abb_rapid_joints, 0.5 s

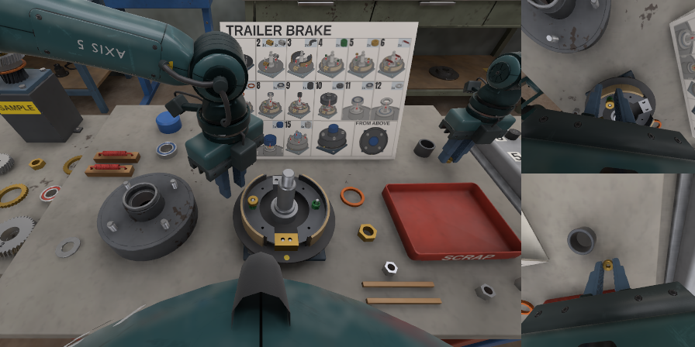R joints 98 54 -116 66 102 -74 6, 534 -446 33, 0 0 -100, 4 -100 0, 18. L joints 113 22 -113 110 -73 71 129, 386 50 109, -1 1 -100, 74 -67 -1, 23. Torso joints 366. Base. Camera 108 0 452, 66 0 -75, 0 -100 0
T_ROB_R: MoveAbsJ [97.7,54.1,-116.0,65.6,102.5,-74.3,6.2], vmax, fine, tool0;
T_ROB_R: g_MoveTo 17.6;
T_ROB_L: MoveAbsJ [113.4,21.7,-112.7,109.8,-72.8,71.2,128.6], vmax, fine, tool0;
T_ROB_L: g_MoveTo 23.0;
Set_torso [366.3];
Set_base [0.0,0.0,0.0];

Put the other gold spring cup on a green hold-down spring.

T_ROB_R: MoveAbsJ [106.2,56.6,-117.2,94.6,97.9,-76.7,8.3], vmax, fine, tool0;
T_ROB_R: g_MoveTo 12.7;
T_ROB_L: MoveAbsJ [112.9,37.2,-119.2,102.8,-71.9,76.1,123.0], vmax, fine, tool0;
